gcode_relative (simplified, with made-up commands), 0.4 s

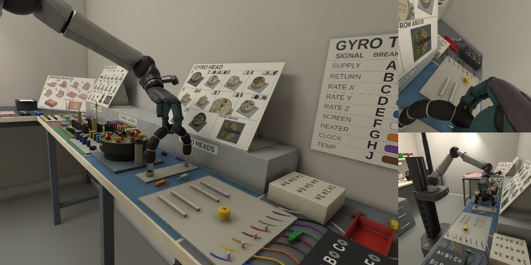R 594 -80 942, -3 -20 -98, -8 -98 20, 21, tips 15 27 125, 24 63 125, 7 63 125, -10 43 55, -22 42 51. Base. Camera 165 -587 1081, 72 66 -21, 68 -73 7

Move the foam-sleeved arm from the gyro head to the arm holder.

G91 G1 X-0.6 Y-0.2 Z-2.5 A0.0 B0.0 C0.0 S6.2
